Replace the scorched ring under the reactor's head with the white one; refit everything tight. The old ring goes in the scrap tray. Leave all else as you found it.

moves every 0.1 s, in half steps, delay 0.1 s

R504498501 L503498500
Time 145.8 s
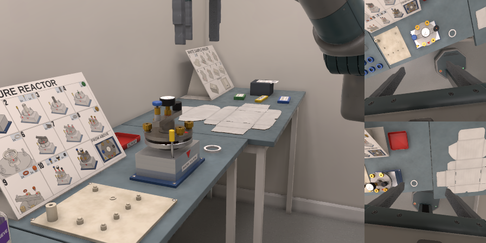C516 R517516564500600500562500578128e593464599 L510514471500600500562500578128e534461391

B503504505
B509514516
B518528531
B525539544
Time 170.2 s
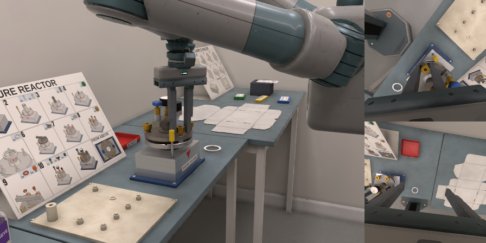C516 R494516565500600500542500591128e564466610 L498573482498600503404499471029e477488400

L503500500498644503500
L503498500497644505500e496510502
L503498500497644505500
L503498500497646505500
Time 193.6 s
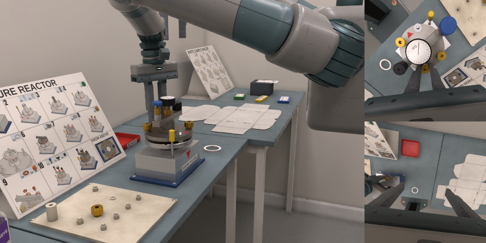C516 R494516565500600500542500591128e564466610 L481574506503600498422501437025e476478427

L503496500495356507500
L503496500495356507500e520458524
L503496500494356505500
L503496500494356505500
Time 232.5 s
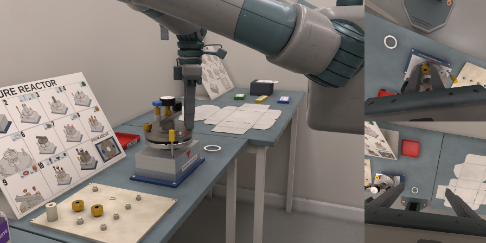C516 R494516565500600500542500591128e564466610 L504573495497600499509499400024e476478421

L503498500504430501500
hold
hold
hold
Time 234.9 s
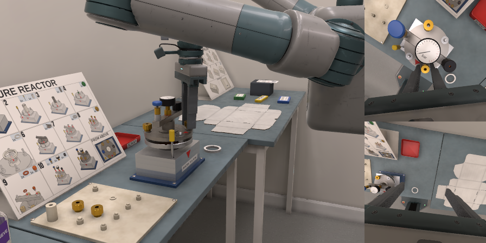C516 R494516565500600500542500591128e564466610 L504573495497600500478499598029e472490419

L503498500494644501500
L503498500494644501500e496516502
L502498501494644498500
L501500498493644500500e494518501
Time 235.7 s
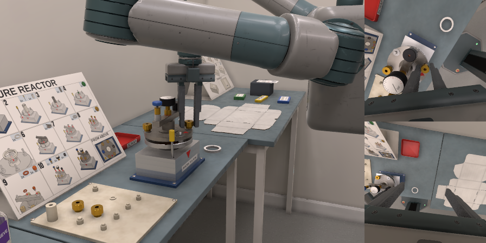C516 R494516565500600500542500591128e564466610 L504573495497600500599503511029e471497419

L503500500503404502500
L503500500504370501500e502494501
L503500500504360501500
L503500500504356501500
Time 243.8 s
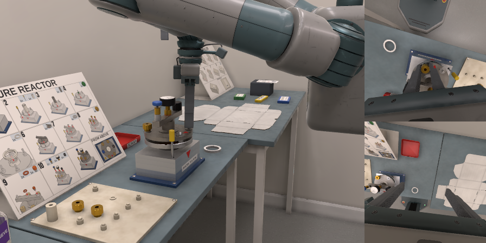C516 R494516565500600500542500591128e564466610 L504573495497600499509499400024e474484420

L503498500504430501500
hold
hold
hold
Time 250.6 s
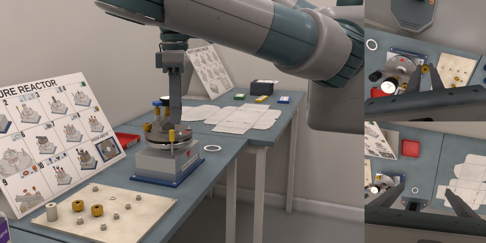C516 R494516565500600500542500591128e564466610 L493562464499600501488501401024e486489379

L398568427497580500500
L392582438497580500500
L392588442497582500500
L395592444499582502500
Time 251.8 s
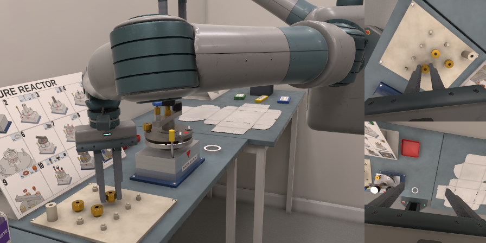C516 R494516565500600500542500591128e564466610 L457600439500600500405500468024e492513364

hold
hold
L502502501
hold
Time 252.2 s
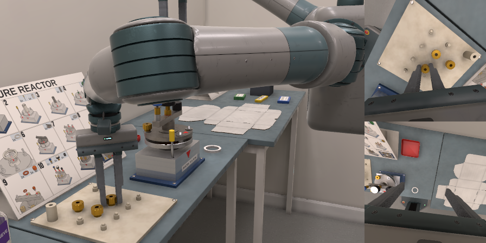C516 R494516565500600500542500591128e564466610 L457602439500600500405500468024e491513364

hold
L502502501500500500511
hold
hold
hold
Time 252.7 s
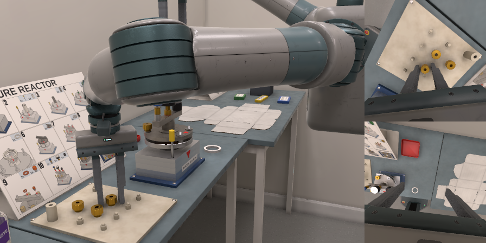C516 R493516565500600500542500591128e564466610 L457602439500600500405500468035e491514364

L503480502
L502454501
L503424507500526500495e500472503
L506406519500572500500e497464508
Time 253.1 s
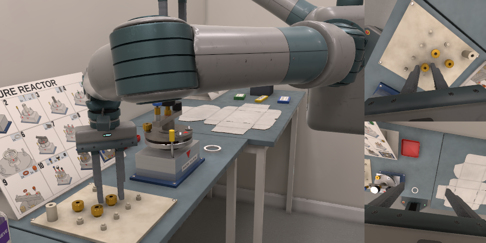C516 R494516565500600500542500591128e564466610 L457598440500600500405500469033e492513364

L509400539501614498500e486460522
L514406559501638498500e473458545
L515414575501646498500
L515420582501648498500
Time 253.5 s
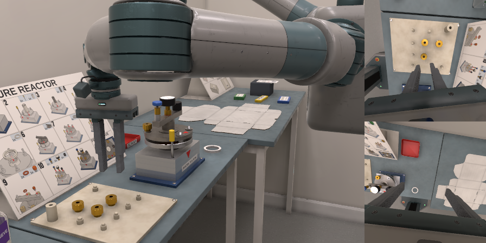C516 R494516565500600500542500591128e564466610 L458582446501600501405500532030e490506366

L515420585501648498500
L517422586501648498500e463462572
L521426587501646498500e464462578
L526434590503646500500e466466582
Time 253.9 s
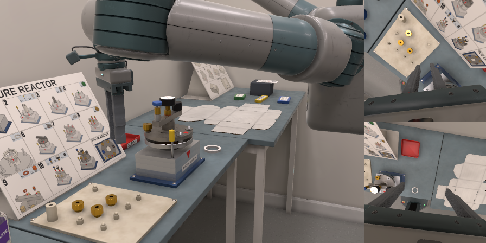C516 R494516565500600500542500591128e564466610 L460569461502600500464500593030e484500377

L536450594503646500500e465476586
L548472598504648498500e465488586
L553488597504648498500e466498589
L555498591504648498500e468506586
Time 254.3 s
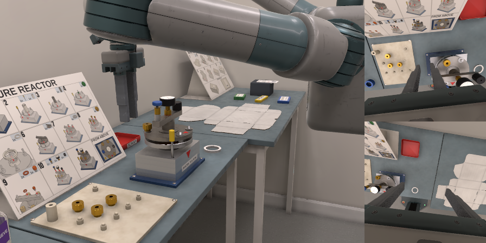C516 R494516565500600500542500591128e564466610 L466561477503600500548499588030e478495391

L549506579506634499500e474514575
L539518562506614499500e479518564
L527528541504580501500
L516534522503544500500
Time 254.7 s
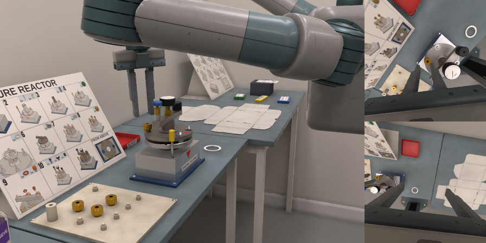C516 R494516565500600500542500591128e564466610 L474563490504600500595496530030e474496404

L509536509502518501500
L505538503
L502534501
L503532500
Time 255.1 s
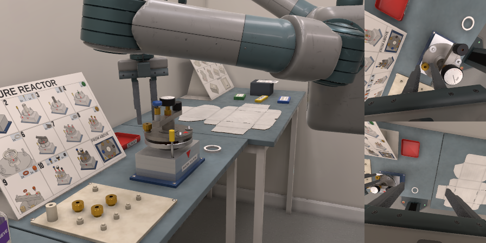C516 R494516565500600500542500591128e564466610 L475570492503600500598497517030e472500407

L503522500
L503512500
hold
hold
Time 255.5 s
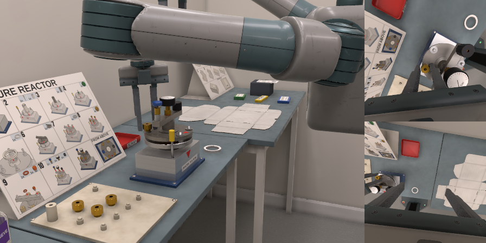C516 R494516565500600500542500591128e564466610 L475574492503600500598497517030e472503407

hold
L502498501500500500470
hold
hold
hold
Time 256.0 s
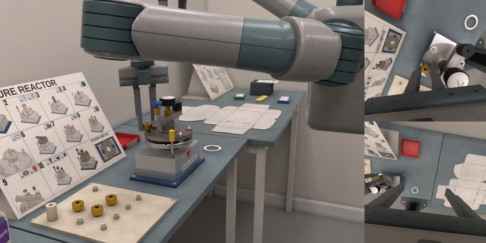C516 R494516565500600500542500591128e564466610 L475574492503600500598497517025e472503407

L503498500500492500500
L503498500498452499500
L503498500497406498500e500492503
L503498500497372498500
L503498500494360498500e501484506
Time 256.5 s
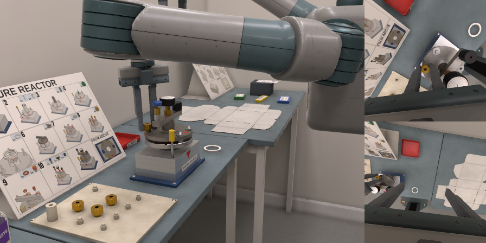C516 R494516565500600500542500591128e564466610 L475574492503600501592497539025e472502407

L503498500494356498500
L503498500494356498500e501484508
L503498500496356499500
L503498500496356499500e503480502
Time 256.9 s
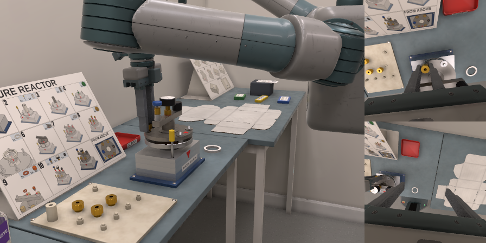C516 R494516565500600500542500591128e564466610 L475574492503600500532499595025e472500407

L503498500496354499500
L503498500494354498500
L503498500493356500500e502480511
L503498500493356500500
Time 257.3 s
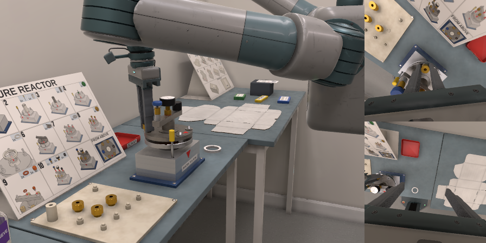C516 R494516565500600500542500591128e564466610 L475574492503600501449500586025e473497407

L503498500494356498500
L503498500494354498500e503478510
L503498500493354495500
L503498500493354495500
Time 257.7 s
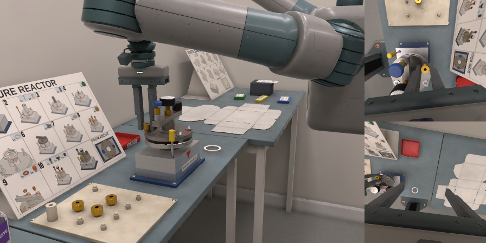C516 R494516565500600500542500591128e564466610 L475574492502600502402502519025e474493407

L503498500493356495500e503478512
L503498500495356497500
L503498500495356497500
L503498500496354499500e506476509
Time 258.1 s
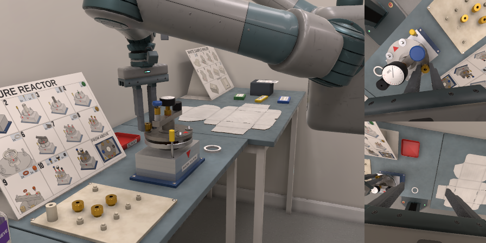C516 R494516565500600500542500591128e564466610 L475573492503600500422503438025e475489409

L503498500496354499500
L503498500496356499500
L503498500494356498500e506474512
L503498500494356498500
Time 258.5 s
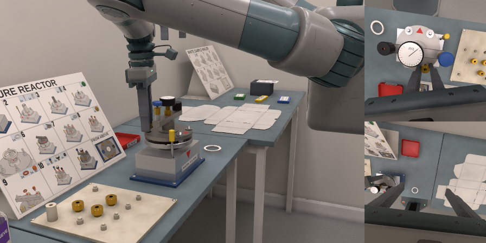C516 R494516565500600500542500591128e564466610 L475573492503600501485501401024e476485409

L503498500493354500500
L503498500493362500500
L503498500494402498500
hold
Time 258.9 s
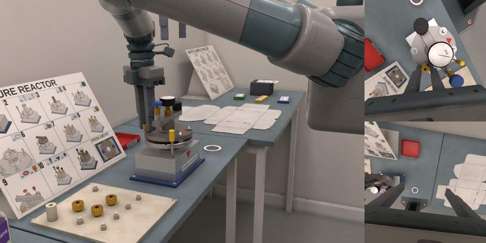C516 R494516565500600500542500591128e564466610 L475573492503600502572499431024e477480410

hold
hold
hold
L503498500498546499510e495506507
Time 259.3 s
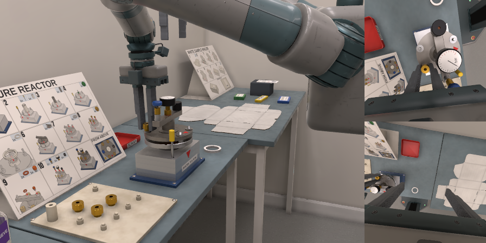C516 R494516565500600500542500591128e564466610 L475573492503600501586498448024e478479411

L503498500500594500505
L503498500503630500500
L503498500504642501500e490532497
L501498498504644501500
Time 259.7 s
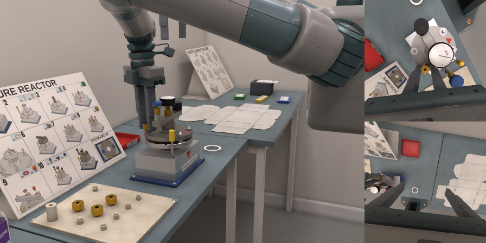C516 R494516565500600500542500591128e564466610 L475573492503600500557498418029e477481410

L501498498504644501500
L503498500504644501500e491528496
L503498500504644501500
L502498501504646501500
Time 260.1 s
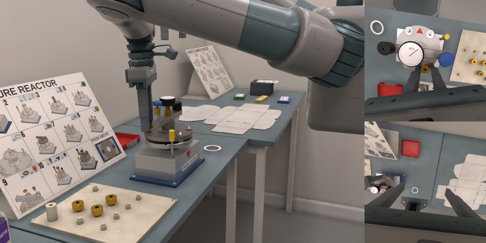C516 R494516565500600500542500591128e564466610 L475573492504600500475501403029e475486409

L503498500504646501500e493526500
L502498501506644499500
L503498500506644499500
L503498500506644499500e494524498
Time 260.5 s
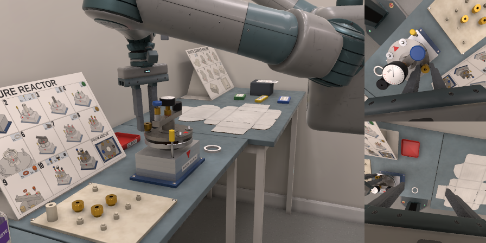C516 R494516565500600500542500591128e564466610 L475573492503600500416503446029e474490408

L501498498506644502500
L502498501506644502500
L502498501504644501500e494520501
L503500500504646501500
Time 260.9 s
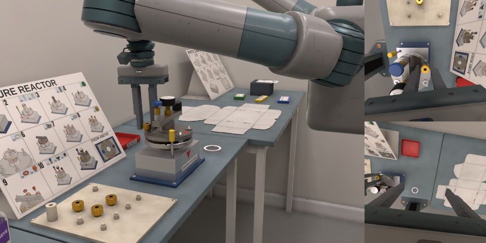C516 R494516565500600500542500591128e564466610 L475573492503600501408503538029e473494407

L503498500504646501500
L503498500504644501500e496518502
L503498500504644501500
L502498501504644501500
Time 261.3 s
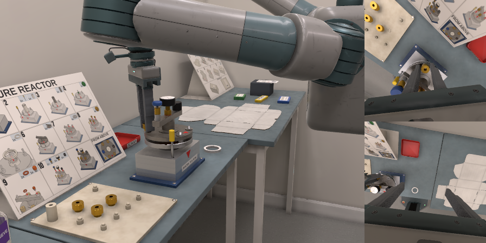C516 R494516565500600500542500591128e564466610 L475573492503600500468501595029e473497407

L502498501504644501500e496518499
L503498500504644501500
L503498500504644501500
L503500500504640501500e494532501
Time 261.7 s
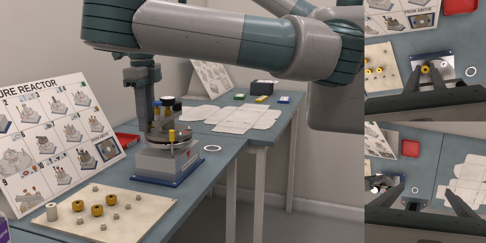C516 R494516565500600500542500591128e564466610 L475573492503600500541498591029e472500407

L502500501502568501500e494534505
L500498500500476500470
L503498500496400499500
L503496500496368499500
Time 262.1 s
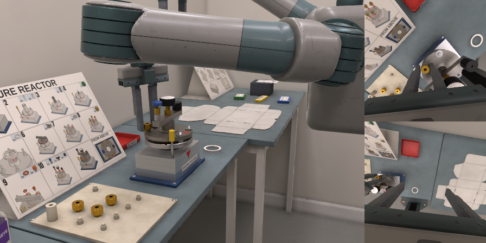C516 R494516565500600500542500591128e564466610 L475573492503600500584497554025e471505407

L503496500496358499500e502486501
L503496500496356499500
L503496500496354499500
L503496500494354498500e501484506
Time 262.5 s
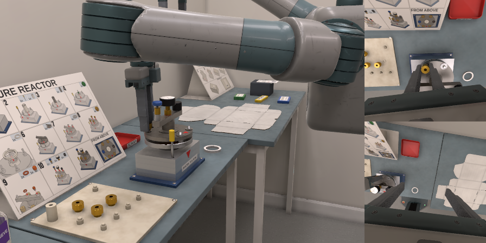C516 R494516565500600500542500591128e564466610 L475573492503600501520499598024e472503407

L503496500494354498500
L503496500494356498500
L503498500493356500500e501482508
L503498500494356498500
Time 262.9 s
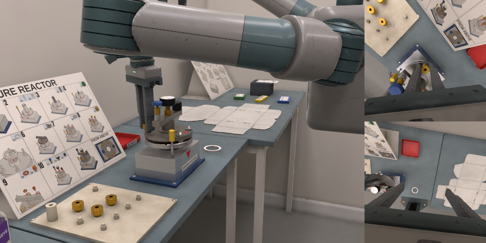C516 R494516565500600500542500591128e564466610 L475573492503600501439501579024e472501406

L503498500492356497500
L503498500492356497500e502478511
L503498500492354497500
L503498500495354497500
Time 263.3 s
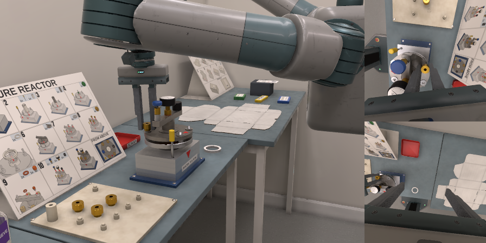C516 R494516565500600500542500591128e564466610 L475573492503600501400503506024e473498407

L503498500495354497500
L502498501495356497500e503482507
L502498501494356498500
L502498501496356499500
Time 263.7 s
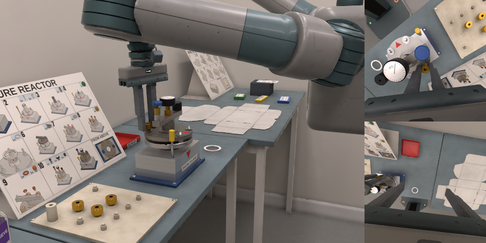C516 R494516565500600500542500591128e564466610 L475573492503600500430503428024e473494407

L502498501496354499500
L503496500496354499500e505478506
L503496500494356501500
L503496500493356500500
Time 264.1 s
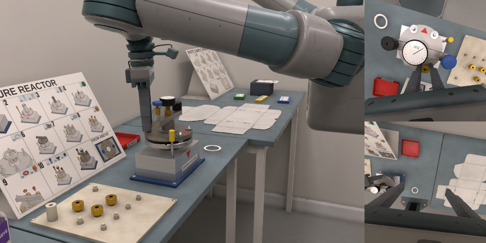C516 R494516565500600500542500591128e564466610 L475573492504600501509501400024e474491408

L503496500493356500500e505472513
L503496500494384498500
L503498500496430499500
hold
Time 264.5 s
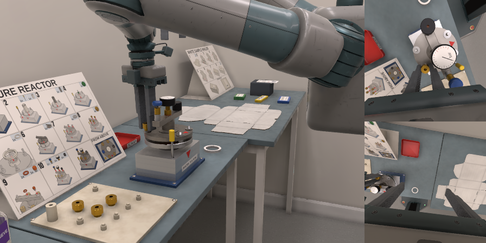C516 R494516565500600500542500591128e564466610 L475573492503600502579499438024e475486408

hold
hold
hold
L503498500498548499510
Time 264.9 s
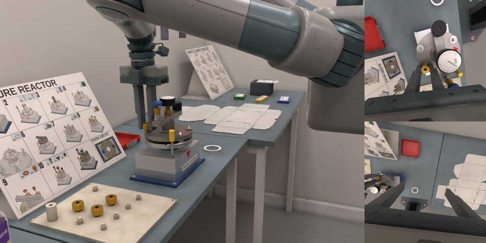C516 R494516565500600500542500591128e564466610 L475573492503600501586499449024e476485409

L503498500501596498505
L503498500503630500500
L501498498504640501500e493524500
L501498498504644501500
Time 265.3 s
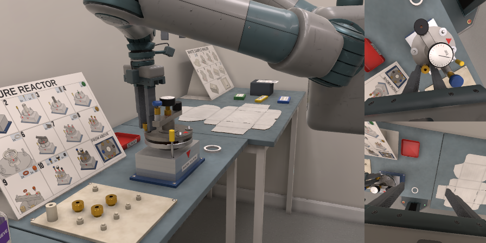C516 R494516565500600500542500591128e564466610 L475573492503600501565498424029e475488408

L501498498504646501500
L503498500504644501500
L502498501504644501500e494522501
L502498501504644501500
